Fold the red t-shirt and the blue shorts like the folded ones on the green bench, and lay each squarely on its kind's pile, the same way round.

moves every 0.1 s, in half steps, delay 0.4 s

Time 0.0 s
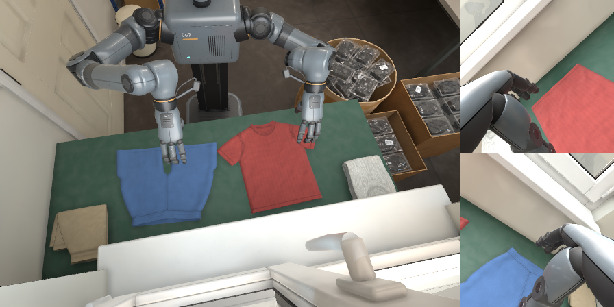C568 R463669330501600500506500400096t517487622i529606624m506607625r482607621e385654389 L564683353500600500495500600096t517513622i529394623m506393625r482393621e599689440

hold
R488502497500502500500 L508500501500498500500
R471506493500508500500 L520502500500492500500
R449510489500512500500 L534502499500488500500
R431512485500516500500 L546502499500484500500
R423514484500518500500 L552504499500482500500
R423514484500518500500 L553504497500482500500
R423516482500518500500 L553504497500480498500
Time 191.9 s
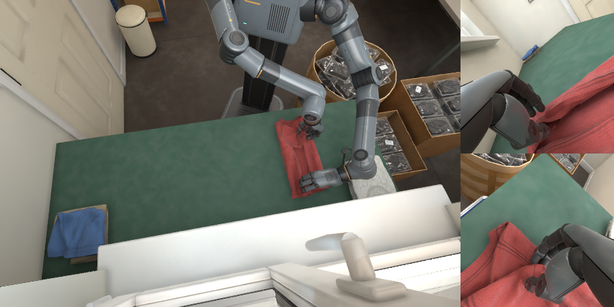C568 R586732373470595495594531516033t517523623i526572624m506572625r485569621e505653412 L581734315466594493592535519031t517477624i526430625m506429625r485430621e635682405

R510488503503502490500 L510488503501498486500
R508482503501504490500 L512484503501496486500
R506474505501510490500 L510476503503492488500
R502468504501516488500 L506468503505488488500
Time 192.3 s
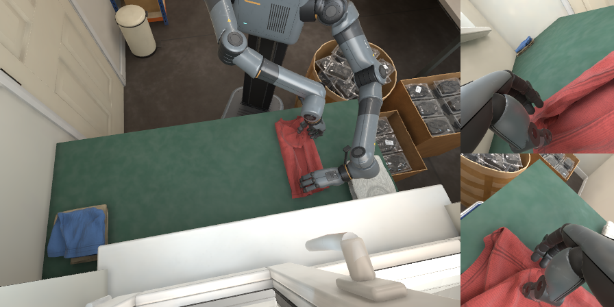C568 R588730373476597496596524517035t517521624i526572625m506572625r485572621e504654412 L583733315476597495595525520035t517479623i526428624m506428625r485428621e637678404

R497462506501522486500e455470487 L504462500505482486500
R489458507501526486500e445462488 L502456500503478486500
R483456508499530486500e437464492 L500454502503476488500
R479458510499530488500 L498456502503476492500
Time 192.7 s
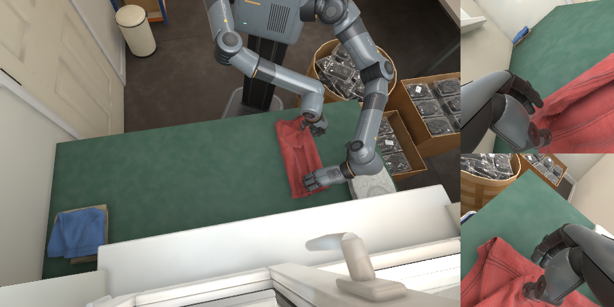C568 R590725374484599498598517510035t517521624i526572625m506572625r485572621e498652411 L586728316485599496595515526035t517479623i526428624m506428625r485428621e641674405

R479464510499528490500 L498462500503478494500
R483472508499524494500 L498470498502480496500
R491486505 L498484500
R498494502502504498500
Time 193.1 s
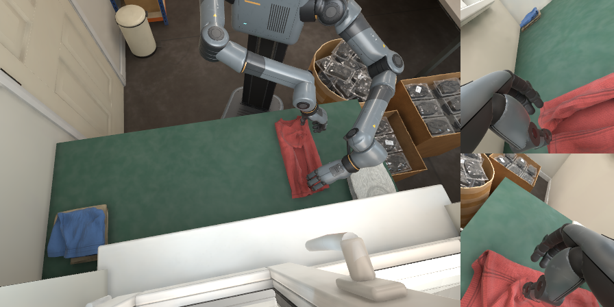C568 R587716376494600500599506488035t517521624i526572625m506572625r485572621e485644409 L586718316495600498590506543035t517479623i526428624m506428625r485428621e646668407

L500500500500500500500
R500500500500500500500
hold
hold
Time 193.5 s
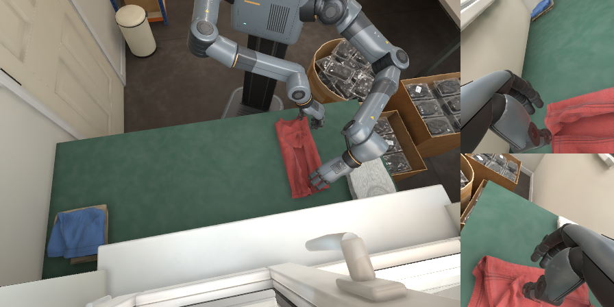C568 R585712377497600501597503478035t517521624i526572625m506572625r485572621e480642409 L586714316497600498586504551035t517479623i526428624m506428625r485428621e647666407

R488504499500506500500t500498500i500503500m500502500r500503500 L507500515500494500500t500503500i500497500m500497500r500497500
R476508498498514498500t500495500i500505500m500505500r500505500 L513502529500486500500t500505500i500496500m500495500r500495500e529480533
R464508498496522496500t500496500 L520504544498480500500t500504500
R458510502498526496500 L521502554498476502500i500498500
R455512504498528496500 L522504559498474502500
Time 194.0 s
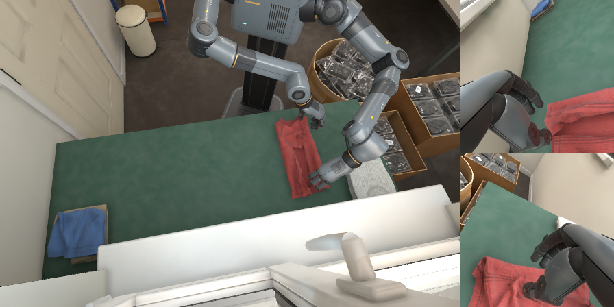C568 R585712377497600501597503477035t517521624i526572625m506572625r485572621e479642409 L586714316497600498586504552035t517479623i526427624m506428625r485428621e648665408

R456512502496528496500 L524504559498474502500
R454512499496528496500 L522506559500474502500
R454510501498528496500 L522506559500474500500
R454512501498528496500 L522506559500474500500
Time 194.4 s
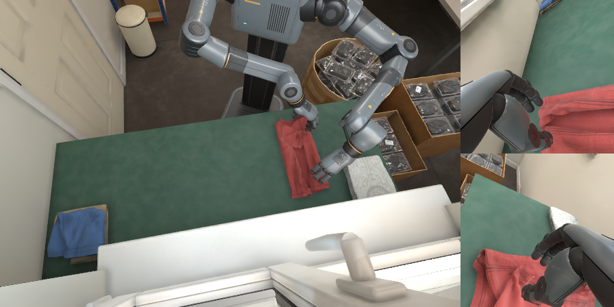C568 R577714377500600500592500461043t517517624i526577625m506577625r485577621e469644411 L591715326496600497576505565043t517483623i526424624m506423625r485423621e657659421

R458510500496526496500e462526522 L522506557500474502500
R468508501498520498500 L520506544500480502500
R478506500498514498500 L515504530500486500500
R488504499 L507502515
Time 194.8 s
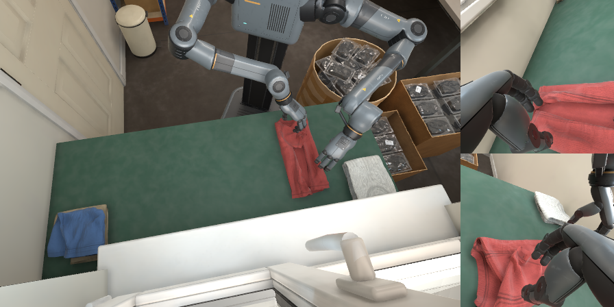C568 R566716376503600497581496442044t517517624i526577625m506577625r485577621e458652416 L596716339497600495562506579043t517483623i526423624m506423625r485423621e663655435

R496502500500502500500
hold
hold
R500500500
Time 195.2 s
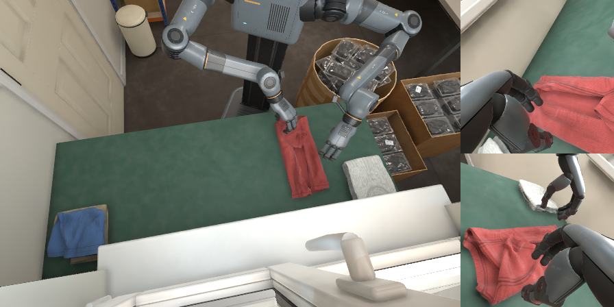C568 R560718376505600495572493431044t517517624i526577625m506577625r485577621e453655419 L599716348496600494550507586043t517483623i526423624m506423625r485423621e664659445

R498500500 L498500500 B500500501
B500500502
R496500498500502500500 L496500498 B500500504
R496500498 L494500497 B499500506
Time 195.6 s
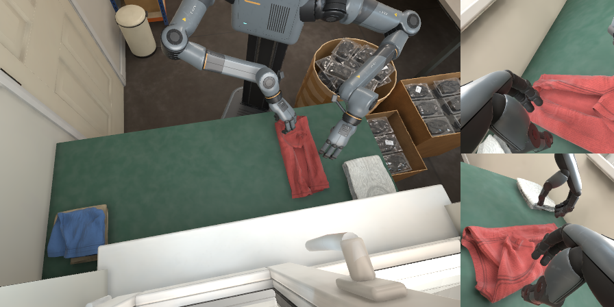C568 R560718376505600495572493431044t517517624i526577625m506577625r485577621e453655419 L599716348496600494550507586043t517483623i526423624m506423625r485423621e664659445

R494500497 L494500495 B499500508
R492500499500502500500 L492498495500502500500 B499500510
R490500499 L486500495500504500500 B499500511
R488500497500504500500 L483500492 B499500512
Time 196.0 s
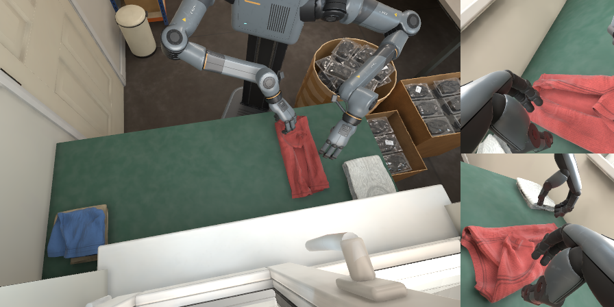C568 R560718376505600495572493431044t517517624i526577625m506577625r485577621e454655419 L600717348497600494549507587043t517483623i526423624m506423625r485423621e664659445

R484500494500504500500 L479500490500504500500 B499500513
R480500494500504500500 L477500488500504500500 B498500514
R479500494500506500500 L475498487500506500500 B498500515
R478498496500506500500 L473498487500506500500 B498500517
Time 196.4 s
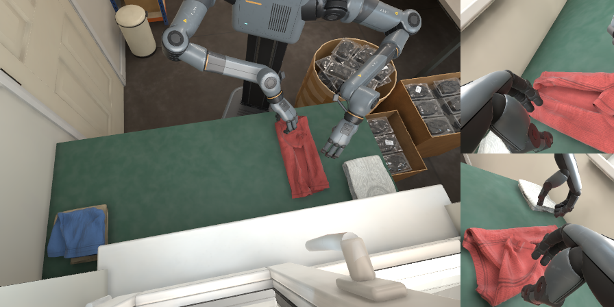C568 R562718376505600495573493432044t517517624i526577625m506577625r485577621e454656417 L602716349497600494548507587043t517483623i526423624m506423625r485423621e665659446

R477498494500506500500 L471500485500506500500 B498500518
R475500491500506500500 L470500483500506500500 B498500519
R475500493500506500500 L468500483498506500500 B498500520
R471500493500508500500 L464500482498506502500 B498500521
